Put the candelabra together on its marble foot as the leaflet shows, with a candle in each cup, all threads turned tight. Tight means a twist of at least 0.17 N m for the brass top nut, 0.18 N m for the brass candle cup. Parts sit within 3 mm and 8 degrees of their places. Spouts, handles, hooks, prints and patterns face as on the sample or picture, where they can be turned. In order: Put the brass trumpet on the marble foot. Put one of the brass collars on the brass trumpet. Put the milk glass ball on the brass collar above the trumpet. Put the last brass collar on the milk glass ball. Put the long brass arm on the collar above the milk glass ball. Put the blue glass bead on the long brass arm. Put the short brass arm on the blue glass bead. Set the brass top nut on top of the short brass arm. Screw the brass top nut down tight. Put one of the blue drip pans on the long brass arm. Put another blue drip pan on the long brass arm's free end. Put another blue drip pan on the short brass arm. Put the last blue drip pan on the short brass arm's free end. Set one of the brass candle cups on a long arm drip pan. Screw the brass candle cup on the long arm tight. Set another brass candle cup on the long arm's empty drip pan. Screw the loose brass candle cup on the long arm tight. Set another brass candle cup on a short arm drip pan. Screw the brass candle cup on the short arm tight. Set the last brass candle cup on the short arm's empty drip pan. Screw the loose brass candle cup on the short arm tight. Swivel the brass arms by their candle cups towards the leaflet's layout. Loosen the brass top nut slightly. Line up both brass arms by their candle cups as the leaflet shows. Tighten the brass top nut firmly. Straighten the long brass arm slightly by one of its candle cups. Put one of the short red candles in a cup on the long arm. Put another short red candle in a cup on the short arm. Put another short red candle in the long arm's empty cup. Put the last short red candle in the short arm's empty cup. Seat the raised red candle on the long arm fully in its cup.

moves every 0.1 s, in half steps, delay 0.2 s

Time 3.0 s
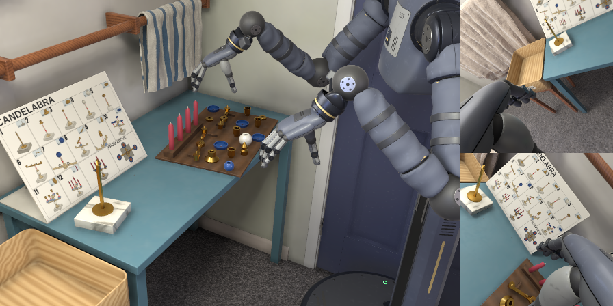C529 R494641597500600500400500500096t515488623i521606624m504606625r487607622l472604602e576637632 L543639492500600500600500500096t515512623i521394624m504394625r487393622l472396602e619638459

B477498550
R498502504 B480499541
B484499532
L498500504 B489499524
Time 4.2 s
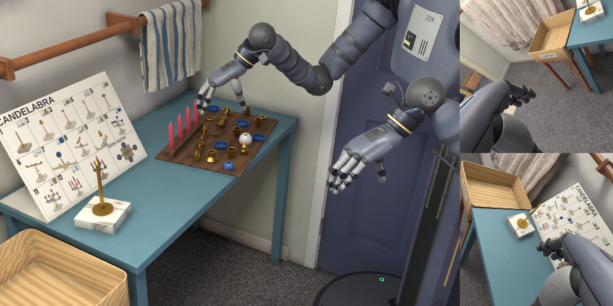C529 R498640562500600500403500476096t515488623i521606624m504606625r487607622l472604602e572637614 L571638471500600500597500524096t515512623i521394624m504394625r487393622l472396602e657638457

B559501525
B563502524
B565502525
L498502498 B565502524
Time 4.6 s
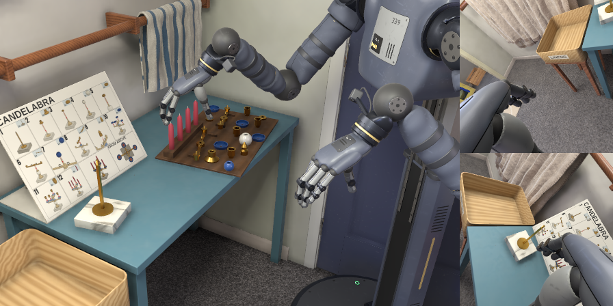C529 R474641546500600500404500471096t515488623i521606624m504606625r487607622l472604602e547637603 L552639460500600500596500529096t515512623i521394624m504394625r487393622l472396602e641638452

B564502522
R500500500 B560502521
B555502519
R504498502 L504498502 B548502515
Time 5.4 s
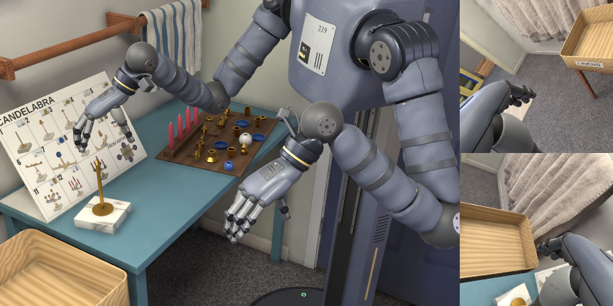C529 R430641511500600500408500460096t515488623i521606624m504606625r487607622l472604602e494637576 L518639435500600500592499540096t515512623i521394624m504394625r487393622l472396602e606638437

hold
hold
hold
hold
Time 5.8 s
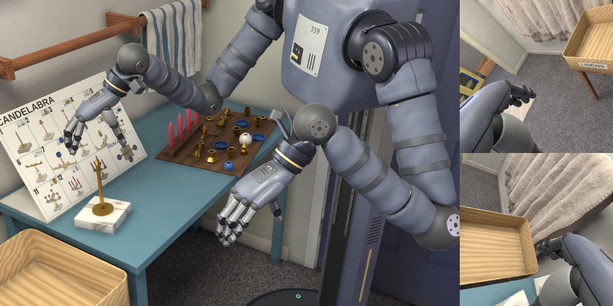C529 R427641509500600500409500459096t515488623i521606624m504606625r487607622l472604602e489637572 L515639433500600500591500541096t515512623i521394624m504394625r487393622l472396602e602638435

hold
hold
hold
B500500500
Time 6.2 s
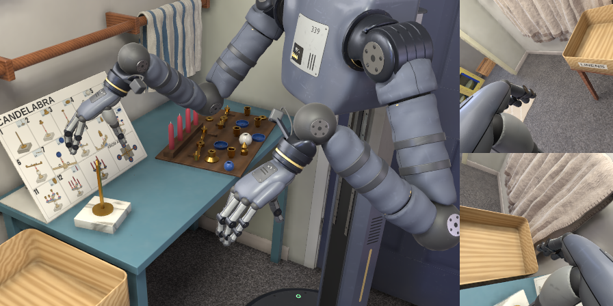C529 R427641509500600500409500459096t515488623i521606624m504606625r487607622l472604602e489637573 L515639433500600500591500541096t515512623i521394624m504394625r487393622l472396602e602638435

hold
Ri501500500m501500500r500484501l500495502
Ri502500500r500456492l502471507
Ri502500500m502500500r502438465l506442491
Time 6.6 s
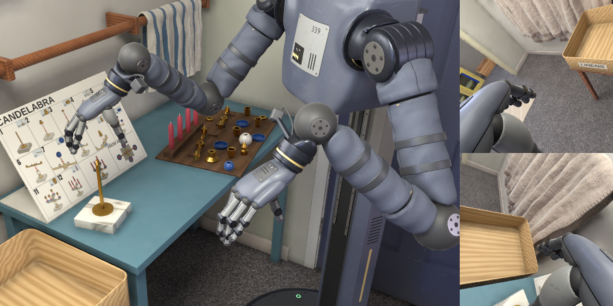C529 R427641509500600500409500459096t515488623i521606624m504606625r487606622l472604602e489637573 L516639433500600500591500541096t515512623i521394624m504394625r487393622l472396602e602638435

Rr503453448l507442463
Rr502480458l505469455
Rr501497481l501493468
Rl500502488
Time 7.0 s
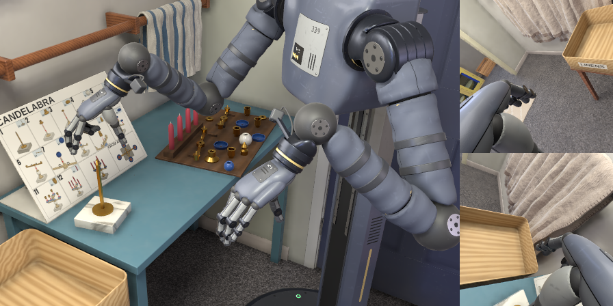C529 R427641509500600500409500459096t515488623i523605624m506606625r489542589l478545593e489637573 L516639433500600500591500541096t515512623i521394624m504394625r487393622l472396602e602638435

Rt500502501i500496501m500498500r500501496l500500495
R505504508500498500500t500511501i500486501m500489500e499500518
R512510521t500511501i501486501m500488500l500500499e503506534
R523522544498494500500t500513500i501489500m500488500
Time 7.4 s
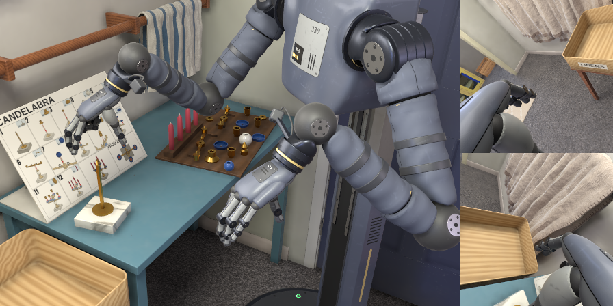C529 R427641509500600500409500459096t515489623i523603625m506605625r490540568l479539560e489637573 L516639433500600500591500541096t515512623i521394624m504394625r487393622l472396602e602638435

R533532563496490498500t500512500i500489500m500488500
R544540582496486498500t500513500i500489500m500488500
R553548594496482498500t500514500i500489500m500488500
R556552601496480498500t500512500i500490500m500488500
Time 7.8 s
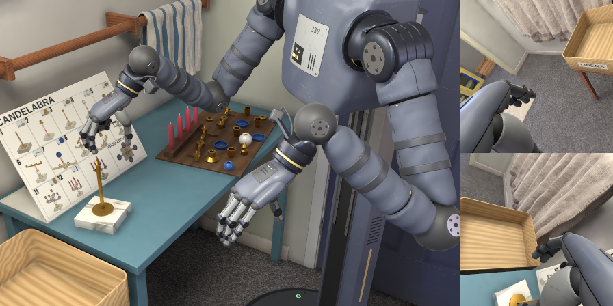C529 R433646520501600498411500454065t515506624i524585626m506588625r490540566l478539560e493641584 L516639433500600500591500541096t515512623i521394624m504394625r487393622l472396602e602638435

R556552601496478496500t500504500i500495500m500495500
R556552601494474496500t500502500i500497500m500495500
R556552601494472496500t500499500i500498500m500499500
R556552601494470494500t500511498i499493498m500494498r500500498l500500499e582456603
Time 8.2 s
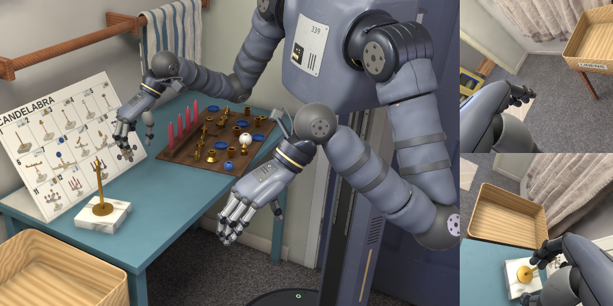C529 R444656539503600496419500442042t515518624i524574626m506576625r490540566l478539560e510643609 L516639433500600500591500541096t515512623i521394624m504394625r487393622l472396602e602638435

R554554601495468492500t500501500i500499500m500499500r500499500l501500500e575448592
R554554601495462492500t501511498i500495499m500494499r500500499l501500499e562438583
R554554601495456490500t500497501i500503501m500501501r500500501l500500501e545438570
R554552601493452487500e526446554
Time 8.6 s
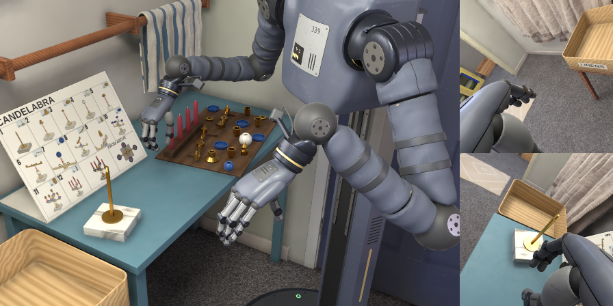C529 R458669564509599493437500422034t515522624i523571625m506572625r490540566l479539559e529634633 L516639433500600500591500541096t515512623i521394624m504394625r487393622l472396602e602638435

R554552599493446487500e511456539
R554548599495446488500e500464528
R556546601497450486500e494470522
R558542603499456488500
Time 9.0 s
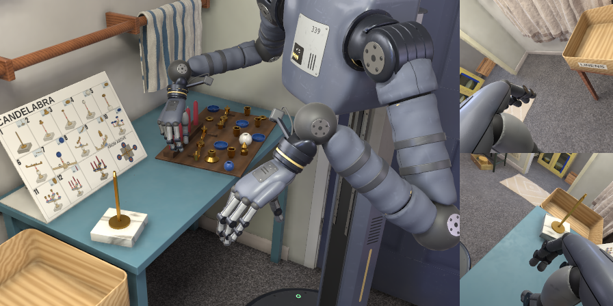C529 R471681587520598493470500404037t515521624i523573626m506573625r490540566l478539560e536622645 L516639433500600500591500541096t515512623i521394624m504394625r487393622l472396602e602638435

R558536601501462490500
R553526592501472492500
R546518580500482496500
R536512559502490498500
